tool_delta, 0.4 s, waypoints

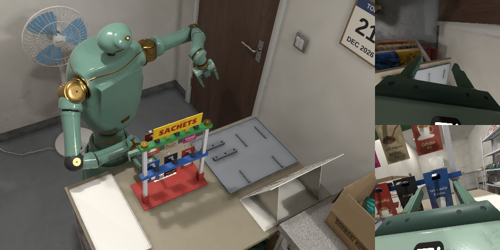R -82 1374 1134, 47 -32 -82, -87 0 -49, 75. L 207 1317 1680, 40 90 14, 85 -43 30, 77. Base. Camera 1543, 5 70 71, 100 -7 0

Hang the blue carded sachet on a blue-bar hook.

R526529455499500500500 L500500500500500500500 B500500501
